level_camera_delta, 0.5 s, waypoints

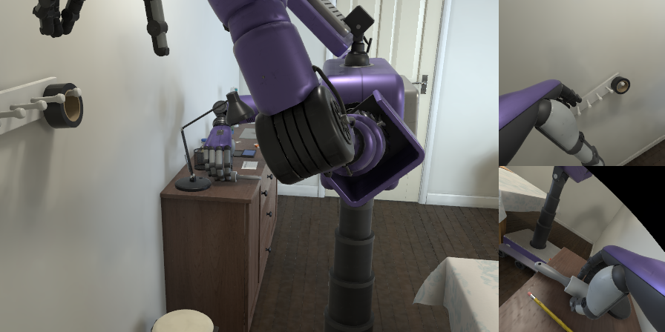R -96 807 2285, 10 98 -17, -14 -15 -98, 59, tips 27 43 217, 37 127 219, 7 129 219, -22 130 213, -48 134 191. L -262 67 987, -16 98 9, 97 17 -19, 168, tips 26 19 216, 37 -182 218, 7 -183 219, -22 -184 213, -49 -181 180. Camera 841, 0 32 95, 100 -1 0

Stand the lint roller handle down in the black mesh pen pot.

R501500500500500500509t499492501i500503501m500502501r500500500l500500500 L499500500499500500500
